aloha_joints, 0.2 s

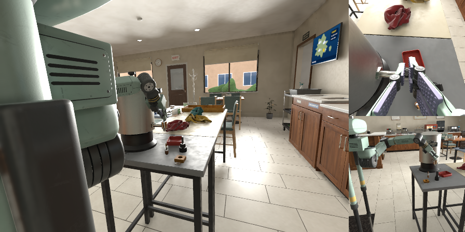R joints -77 103 77 113 105 66 -51, 808 157 186, 69 8 -72, 12 -99 0, 7. Torso joints 606. Base. Camera 58 -265 338, 89 42 -18, 42 -91 -5
[-1.344, 1.801, 1.349, 1.971, 1.838, 1.147, -0.885, 0.05, 0.606, 0.000, 0.000, 0.000]

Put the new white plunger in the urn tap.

[-1.345, 1.799, 1.352, 1.970, 1.841, 1.144, -0.884, 0.00, 0.606, 0.000, 0.000, 0.000]
